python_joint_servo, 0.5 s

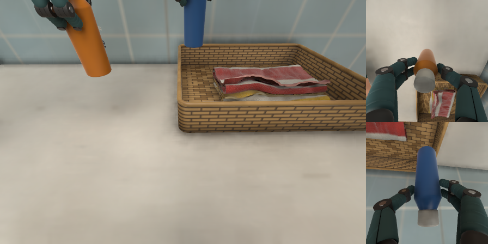R joints 85 34 -60 82 50 -75 -37, 648 -31 227, 64 11 -76, -20 98 -2, 47, tips 0 -32 145, 12 32 146, -12 33 147. L joints 85 53 -59 97 -89 100 62, 472 160 213, -1 1 -100, 100 2 -1, 37, tips 0 27 145, 12 -27 146, -12 -29 146. Torso joints 485. Base. Head 0 42. Camera 192 0 248, 74 0 -67, 0 -100 0
right.servo_j([1.489, 0.597, -1.049, 1.433, 0.870, -1.302, -0.640])
right.gripper.move(0.047)
right.move_thumb(0.000, -0.032, 0.145)
right.move_index(0.012, 0.032, 0.146)
right.move_middle(-0.012, 0.033, 0.147)
left.servo_j([1.475, 0.924, -1.031, 1.685, -1.557, 1.744, 1.087])
left.gripper.move(0.037)
left.move_thumb(0.000, 0.027, 0.145)
left.move_index(0.012, -0.027, 0.146)
left.move_middle(-0.012, -0.029, 0.146)
torso.move(0.485)
base.move(0.000, 0.000, 0.000)
head.move(0.000, 0.735)

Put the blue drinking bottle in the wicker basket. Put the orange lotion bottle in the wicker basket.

right.servo_j([1.490, 0.595, -1.049, 1.434, 0.869, -1.303, -0.639])
right.gripper.move(0.032)
right.move_thumb(0.000, -0.019, 0.142)
right.move_index(0.012, 0.023, 0.145)
right.move_middle(-0.012, 0.021, 0.145)
left.servo_j([1.474, 0.926, -1.030, 1.686, -1.556, 1.744, 1.086])
left.gripper.move(0.023)
left.move_thumb(0.000, 0.015, 0.142)
left.move_index(0.012, -0.020, 0.145)
left.move_middle(-0.012, -0.018, 0.143)
base.move(0.000, -0.013, 0.000)
